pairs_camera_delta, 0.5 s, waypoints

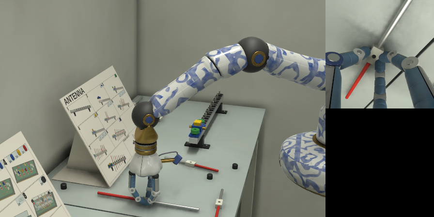R -47 255 1386, -1 94 34, -27 32 -91, 9, tips 0 -25 146, 6 4 146, -5 4 145. Base. Camera 713, 2 -94 -33

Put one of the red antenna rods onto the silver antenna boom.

position x=+35 y=-80 z=-12 grip=-1 thumb thumb_x=+0 thumb_y=+16 thumb_z=-7 index index_x=-18 index_y=-11 index_z=-14 middle middle_x=+18 middle_y=-11 middle_z=-14 | base forward=+0 left=+0 turn_left=+0.0
